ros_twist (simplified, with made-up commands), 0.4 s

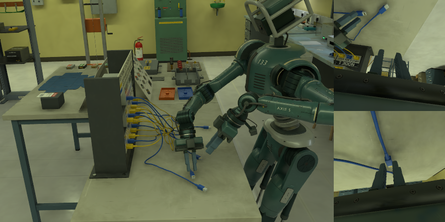R 455 214 891, -1 54 -84, -100 -2 0, 15. L 422 368 1058, 57 -15 -81, 26 97 1, 25. Base. Camera 696 1397 1615, -12 -92 -37, -99 14 -3

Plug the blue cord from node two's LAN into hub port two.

right_twist: {linear: {x: 0.000, y: 0.003, z: -0.011}, angular: {x: 0.00, y: 0.00, z: 0.00}}
right_gripper: {position: 0.022}
left_twist: {linear: {x: 0.000, y: 0.000, z: 0.000}, angular: {x: 0.00, y: 0.00, z: 0.00}}
left_gripper: {position: 0.025}
cmd_vel: {linear: {x: 0.000, y: 0.000}, angular: {z: 0.000}}
